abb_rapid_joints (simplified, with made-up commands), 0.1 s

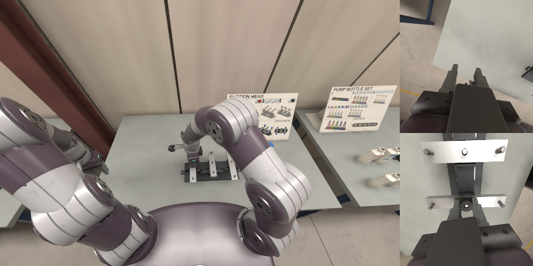R joints -34 19 33 98 1 31 114, 363 17 118, -1 1 -100, -99 -16 1, 28. L joints 43 15 11 118 0 35 -26, 297 415 189, -1 0 -100, 30 -96 0, 40. Torso joints 763. Base. Camera 18 -2 783, 63 -3 -78, -5 -100 0
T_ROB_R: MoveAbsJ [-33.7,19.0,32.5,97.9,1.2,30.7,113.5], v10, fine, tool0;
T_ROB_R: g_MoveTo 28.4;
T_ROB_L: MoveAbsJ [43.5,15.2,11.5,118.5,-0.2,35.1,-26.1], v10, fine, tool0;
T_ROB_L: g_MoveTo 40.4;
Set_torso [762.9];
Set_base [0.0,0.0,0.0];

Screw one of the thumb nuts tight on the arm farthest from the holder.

T_ROB_R: MoveAbsJ [-33.8,19.1,32.5,97.8,1.0,30.9,106.7], v10, fine, tool0;
T_ROB_R: g_MoveTo 15.7;
Set_base [-0.2,-0.1,0.0];
